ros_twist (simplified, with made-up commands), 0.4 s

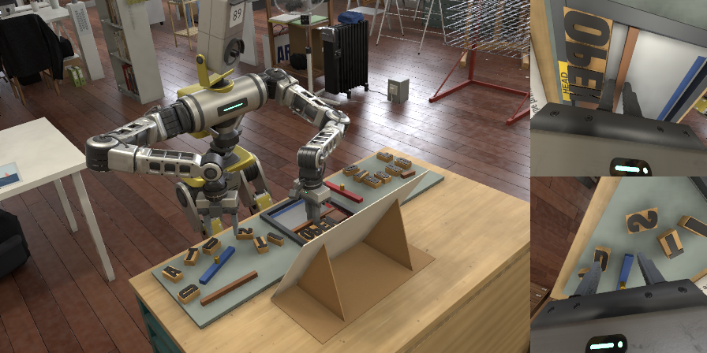R 392 -259 76, 1 0 -100, 67 74 0, 64. L 487 -1 36, 0 0 -100, -100 1 0, 16. Base. Camera 1405 -774 904, -71 48 -51, 60 79 -10

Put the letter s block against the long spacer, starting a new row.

right_twist: {linear: {x: 0.000, y: 0.000, z: 0.000}, angular: {x: 0.00, y: 0.00, z: 0.00}}
right_gripper: {position: 0.064}
left_twist: {linear: {x: 0.000, y: 0.000, z: 0.027}, angular: {x: 0.00, y: 0.00, z: 0.00}}
left_gripper: {position: 0.016}
cmd_vel: {linear: {x: 0.000, y: 0.000}, angular: {z: 0.000}}
